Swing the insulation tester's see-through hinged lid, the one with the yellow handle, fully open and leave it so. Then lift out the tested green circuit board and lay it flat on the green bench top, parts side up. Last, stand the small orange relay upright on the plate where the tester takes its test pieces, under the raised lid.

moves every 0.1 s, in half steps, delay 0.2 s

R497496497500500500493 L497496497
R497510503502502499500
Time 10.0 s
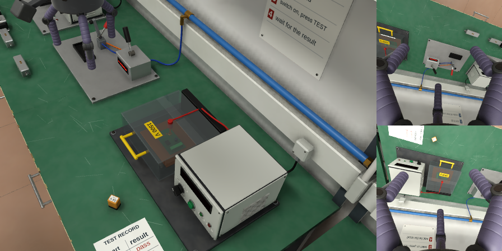C547 R458594384500600500402500519102e418487319 L382582457500600500402500519102e320505397

R498530510503504497484
R497560518505506496500
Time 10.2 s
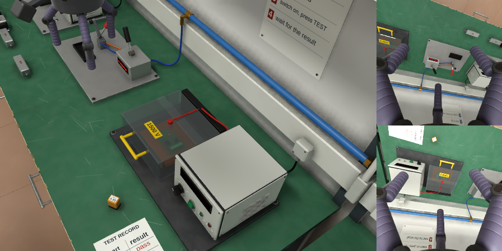C547 R458594383500600500402500519102e418487319 L382582457500600500402500519102e320505397

R498584525505508493475
R498602531505510493500
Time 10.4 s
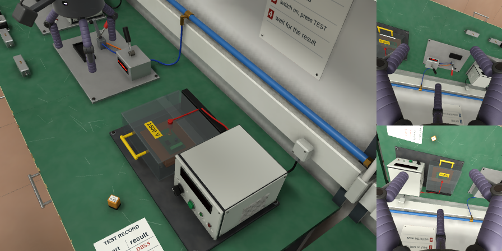C547 R458597385501600501402500520099e419488320 L382582457500600500402500519102e320505397

R496612535506512492490 L496498498
R497616537508512491500
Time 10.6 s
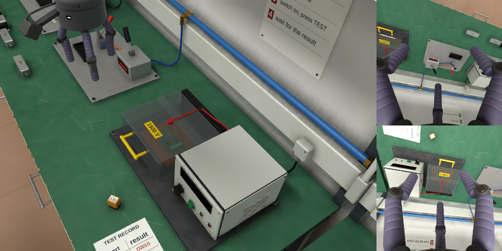C547 R459605387502600502403502522077e422489324 L382582457500600500402500519102e320505397

R497618537508512491488
R497618537509512492500
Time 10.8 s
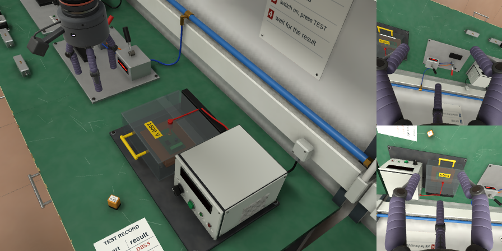C547 R459615390505600503404504526067e426493330 L382582457500600500402500519102e320505397

R497618537509514492489
R497618537509514492500
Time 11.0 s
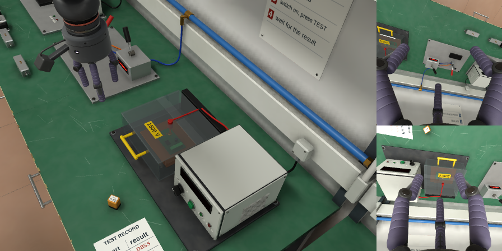C547 R459625394507600505405505530058e430497336 L382582457500600500402500519102e320505396

R498618538508512491487
R498618538508512491500
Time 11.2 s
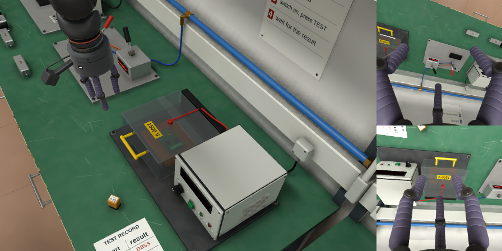C547 R459636397509599507406506534049e434503342 L382582457500600500402500519102e320505396

R500618537509514489494
R500618534508512491500
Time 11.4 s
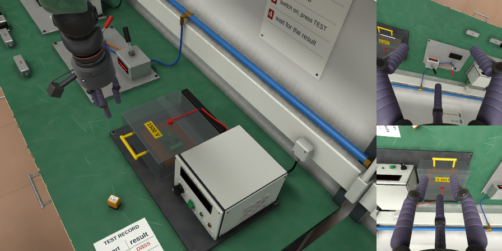C547 R459647400512599508407508537038e437510348 L382582457500600500402500519102e320505396

R503618529
R509614523505504496500
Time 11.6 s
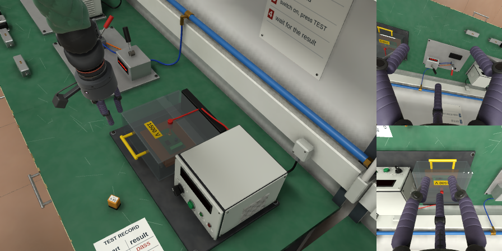C547 R459657404515598510409509541036e439519353 L382582457500600500402500519102e320505396

R514610517
R516596513
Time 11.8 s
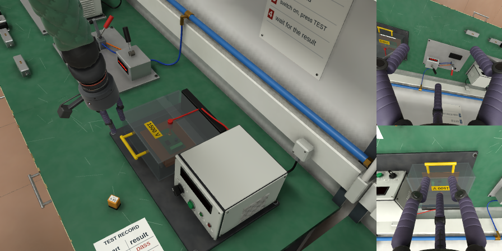C547 R459668406516598511410510543036e440529357 L382582457500600500402500519102e320505396

R512576508
R510548505
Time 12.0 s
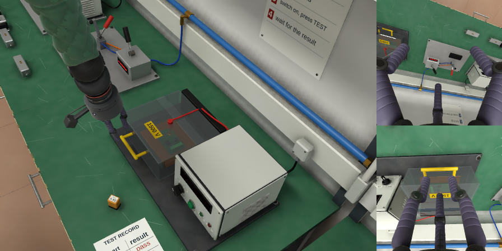C547 R461677408516598511411510544036e441538360 L382582457500600500402500519102e320505396

R503522500
hold
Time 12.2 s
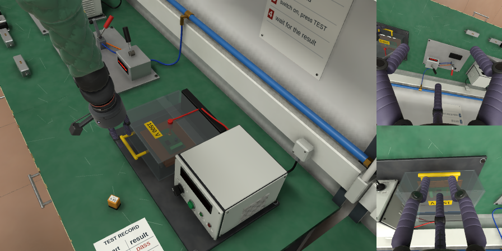C547 R462684409516598512411510544036e442545362 L382582457500600500402500519102e320505396

hold
hold
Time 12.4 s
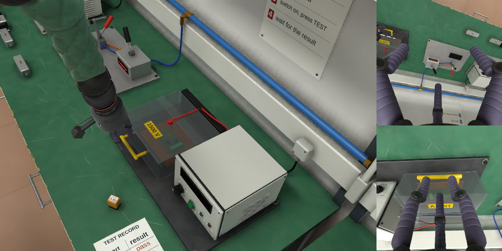C547 R463686409517598512411510544036e442548363 L382582457500600500402500519102e320505396

hold
hold
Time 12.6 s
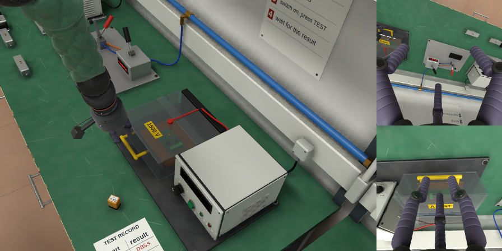C547 R463686409517598512411510544036e442548363 L382582457500600500402500519102e320505396

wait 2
R496494498
hold
R496494498
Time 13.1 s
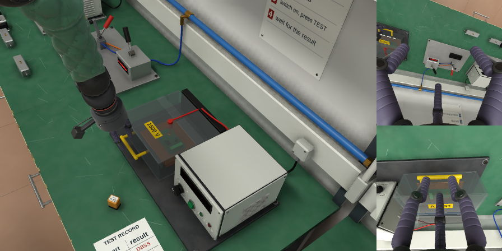C547 R463686409517598512411510544036e442548363 L382582457500600500402500519102e320505396

hold
hold
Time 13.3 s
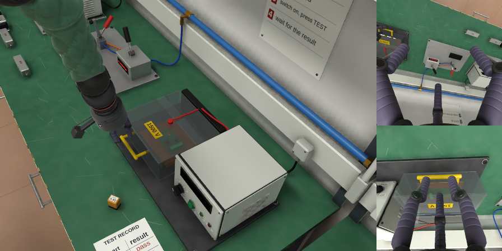C547 R462686409517598512411510544036e442548363 L382582457500600500402500519102e320505396

R500514500
R505534503
R508552503
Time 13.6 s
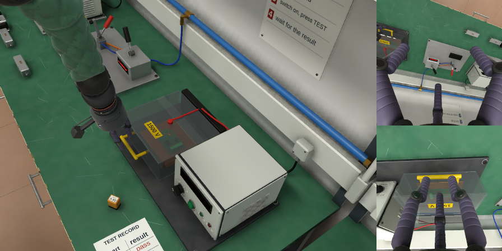C547 R462686409517598512411510544036e442548363 L382582457500600500402500519102e320505396

R511556507
R508550506
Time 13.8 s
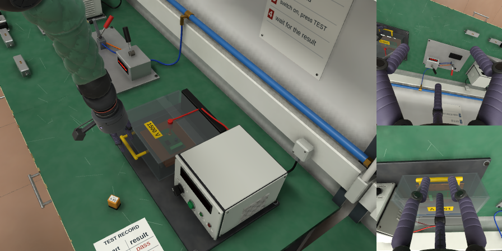C547 R463690409517598512411510544036e443550363 L382582457500600500402500519102e320505396

R505540503
R503524500
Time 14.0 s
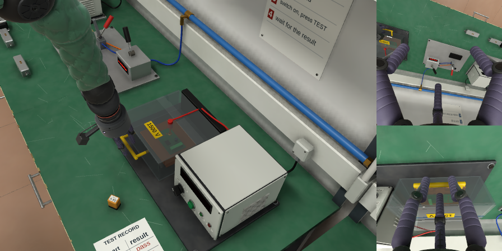C547 R464695410517598512411510544036e443555365 L382582457500600500402500519102e320505396

hold
hold
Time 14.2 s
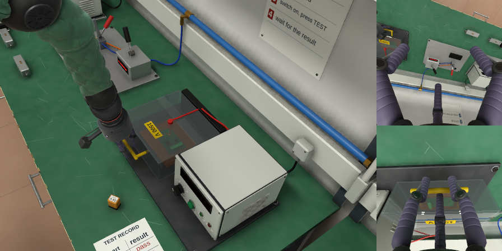C547 R465699411517598512411510544036e444559366 L382582457500600500402500519102e320505396

R497496500500500500474
hold
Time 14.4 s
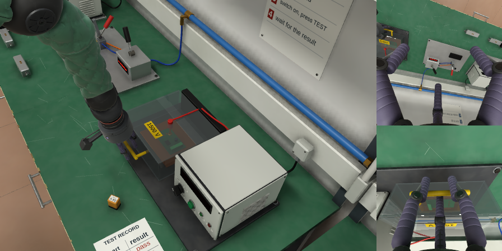C547 R465700411517598512411510544036e444561366 L382582457500600500402500519102e320505396

hold
hold
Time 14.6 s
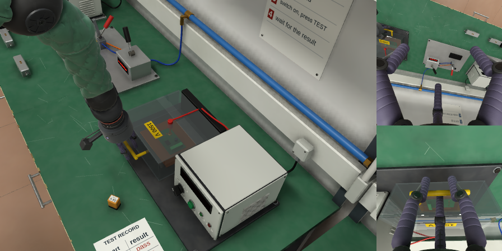C547 R465700411517598512411510544036e444561366 L382582457500600500402500519102e320505396

hold
hold
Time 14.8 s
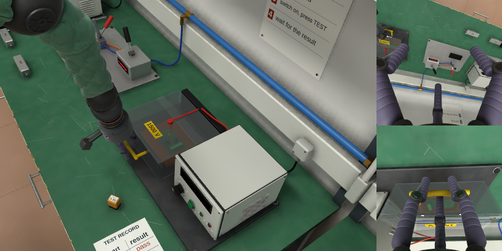C547 R465700411517598512411510544034e444561366 L382582457500600500402500519102e320505396

hold
hold
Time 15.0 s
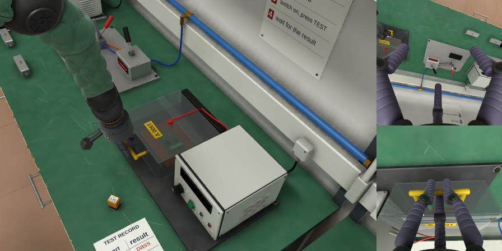C547 R465700411517598512411510544017e444561366 L382582457500600500402500519102e320505396

R496496495500500500493
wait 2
R493476495500500497500
R493454495
R496420495503500495500
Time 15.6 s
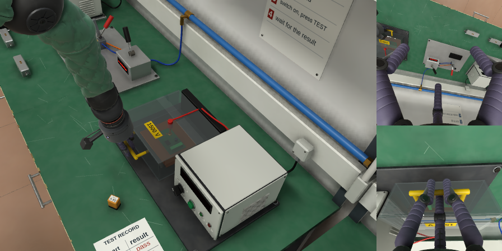C547 R465700411517598512411510544017e444561366 L382582457500600500402500519102e320505396

R499396498505500493500e490416482
R508372503506500492500
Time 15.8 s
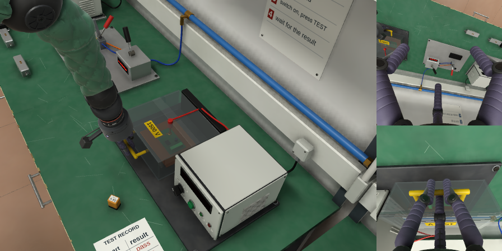C547 R465697411517598512411511544017e444559366 L382582458500600500402500519102e320505396

R516362510506500492500
R528362518506500492500
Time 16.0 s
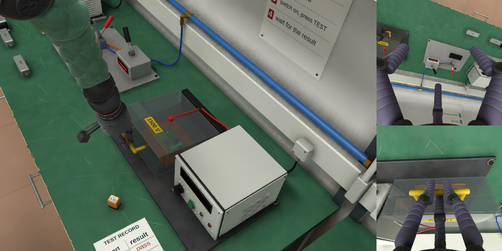C547 R465689411518597513411511544017e442552364 L382582457500600500402500519102e320505396

R538366526505500490500
R549372532505500490500
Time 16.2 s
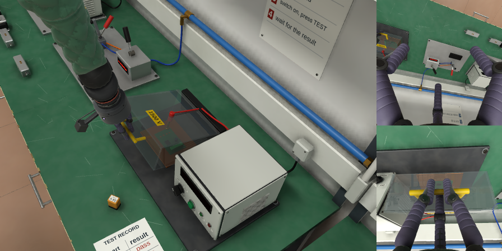C547 R466678412520597514411512544017e442542362 L382582457500600500402500519102e320505396

R559376539505500490500
R569382547505500490500
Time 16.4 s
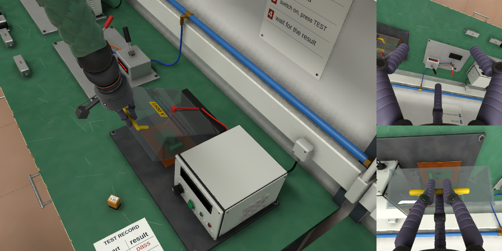C547 R469667414522596516411513544017e441534359 L382582457500600500402500519102e320505396

R579388553507500489500
R589400561508500491500
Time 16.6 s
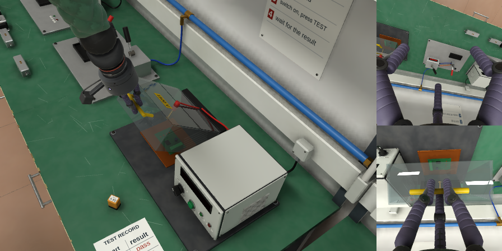C547 R473657417524596516412514544017e441527358 L382582457500600500402500519102e320505396

R597410564508500491500
R604426569508500491500
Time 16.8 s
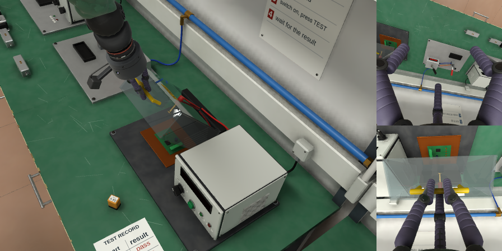C547 R479647421526595517412516545017e441522358 L382582457500600500402500519102e320505396

R606434572506500492500
R605448571506500492500
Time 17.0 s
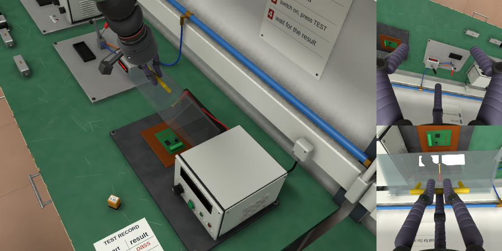C547 R487640426528594519412517545017e442520358 L382582457500600500402500519102e320505396

R601460569506500492500
R588474559505500490500
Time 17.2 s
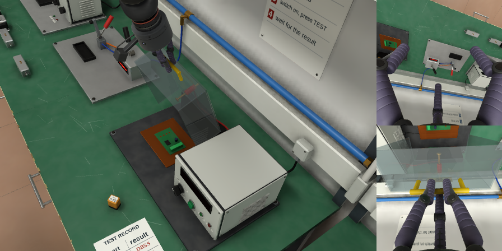C547 R495634432530593520413518545016e444521360 L382582457500600500402500519102e320505396

R570484548506500492500
R554490535505500493500
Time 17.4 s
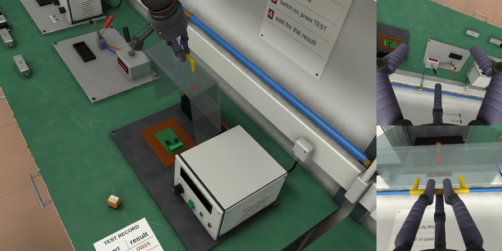C547 R504630438531593522413519545017e446524363 L382582457500600500402500519102e320505396

R543492529
R527494519502500496500
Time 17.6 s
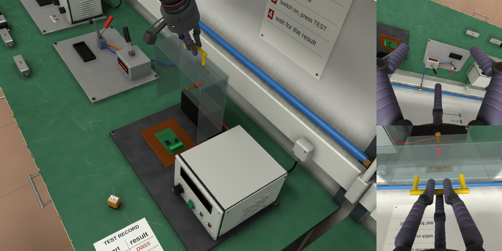C547 R511629442533592522413520546017e448528366 L382582457500600500402500519102e320505396

R513498510502500496517
hold
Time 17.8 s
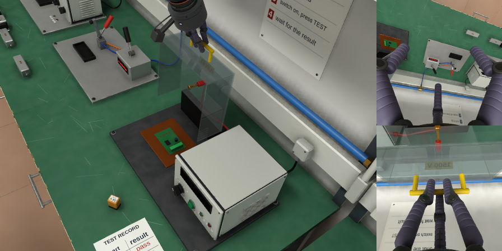C547 R515628445534591523413520546017e449531368 L382582457500600500402500519102e320505396

hold
L500498500
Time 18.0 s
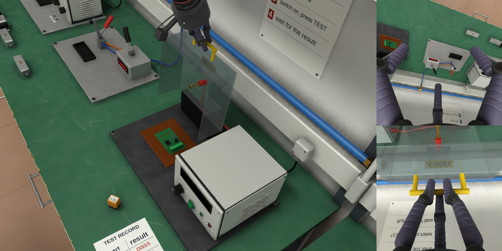C547 R516628446534591523414521546017e449532369 L382582457500600500402500519102e320505396

R500498497500500500500
hold
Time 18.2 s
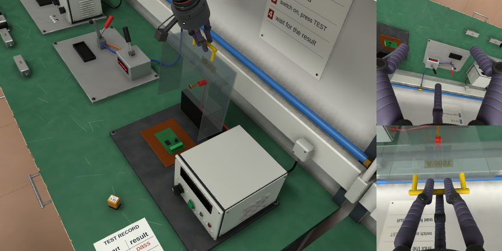C547 R517628446535590524414521546027e449532369 L382582457500600500402500519102e320505396

hold
R495494497
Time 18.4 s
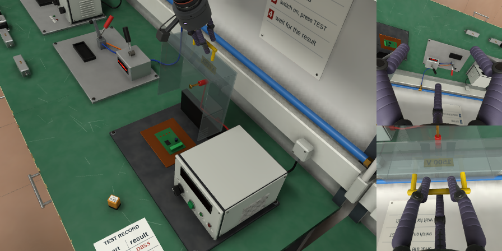C547 R518629447535591524414521546034e449533369 L382582458500600500402500519102e320505396

R496496498
hold
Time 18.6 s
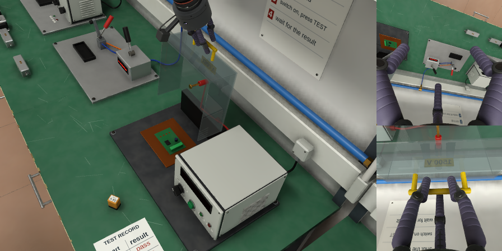C547 R517628446535591524414521546034e449532369 L382582457500600500402500519102e320505396

hold
hold
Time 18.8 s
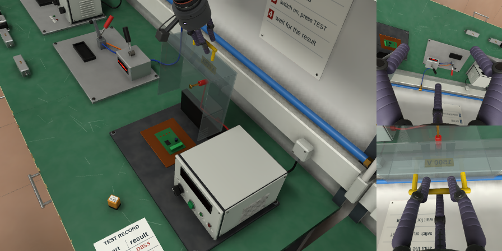C547 R517628446535591524414521546034e449532369 L382582457500600500402500519102e320505396

hold
hold
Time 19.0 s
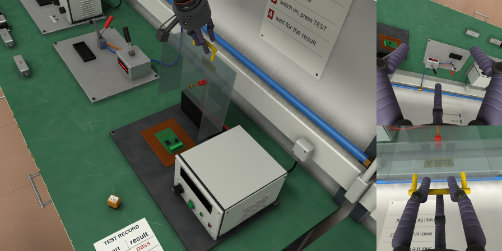C547 R517629447535591524414521546034e449532369 L382582457500600500402500519102e320505396

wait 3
R488474492
R476452484
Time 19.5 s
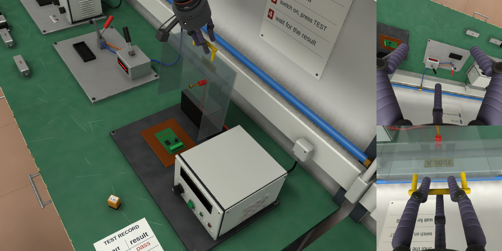C547 R517629446535591524414521546034e449532369 L382582457500600500402500519102e320505396

R460432471498502501500
R442434457498506504500
